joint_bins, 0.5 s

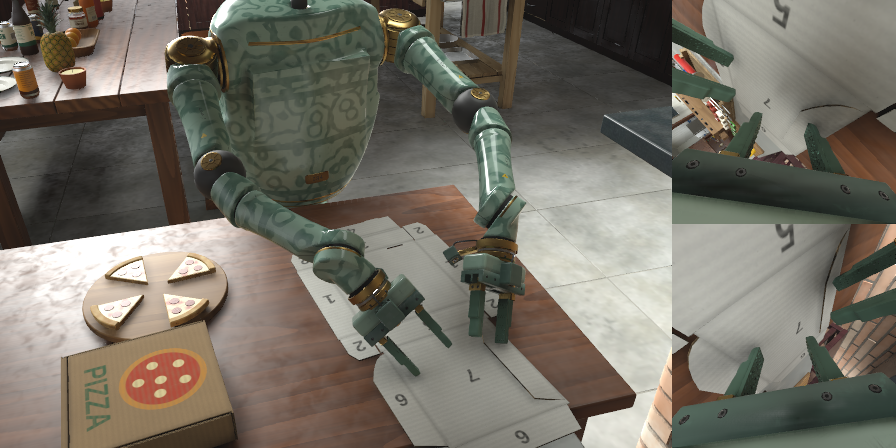R joints 79 11 -70 42 86 -41 46, 766 -64 37, 58 46 -67, 2 82 58, 56. L joints 85 9 -89 39 100 -34 43, 768 50 37, 58 -45 -68, 1 83 -55, 56. Torso joints 243. Base. Camera 1359 -466 718, -78 33 -53, 41 91 -3

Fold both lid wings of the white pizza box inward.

146 138 104 150 96 86 173 131 128 128 128 129 127 128 129 132 128 128 128 128
